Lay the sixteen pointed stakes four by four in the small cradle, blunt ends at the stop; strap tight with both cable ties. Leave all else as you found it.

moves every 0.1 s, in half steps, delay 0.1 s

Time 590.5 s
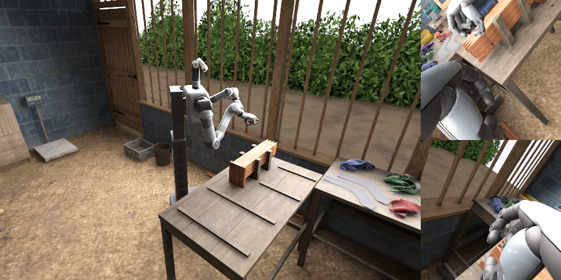C526 R590691714533594508592470475009t517529608i526564609m506544575r487541567e506707656 L563691773500600500448500586006t517470607i525438609m506456575r487459566e484681827

B500500583
R500500500 B500500580
B500500578
B500500576
B500500572
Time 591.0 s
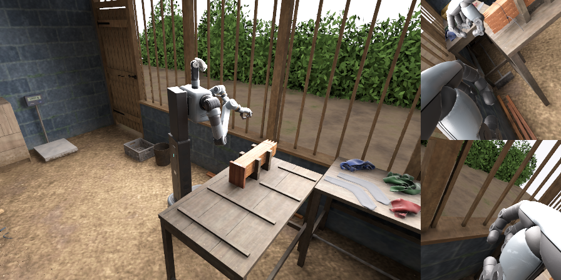C526 R584691752529594518595470503009t517529608i526564609m506544575r487541567e522707673 L541691801500600500425500566006t517470607i525438609m506456575r487459566e449681829

B500500566
L501500498 B500500560
B500500554
R502500497 B500500547
B500500540
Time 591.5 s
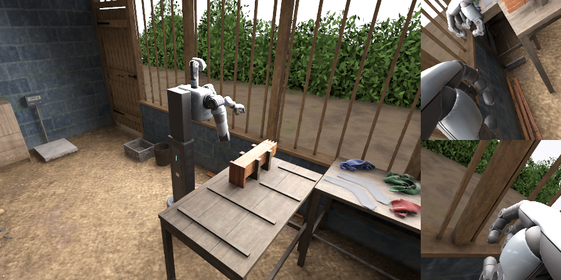C526 R572691779524594524592470525009t517529608i526564609m506544575r487541567e530707688 L519691817500600500412500547006t517470607i525438609m506456575r487459566e421681822

B500500532
L501500498 B500500523
R501500498 B500500515
R502500497 L504498498
B495500501
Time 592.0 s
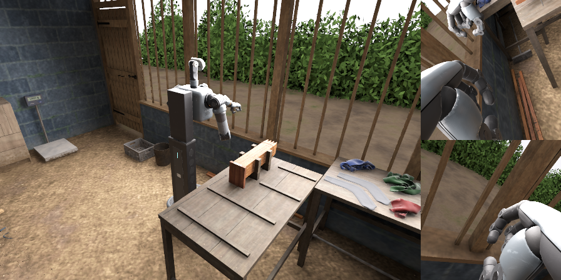C526 R566691789522594526589470534009t517529608i526564609m506544575r487541567e532707696 L508691821500600500408500538006t517470607i525438609m506456575r487459566e409681816

B485500499
B473500500
B461500500
B451500500
B444500500
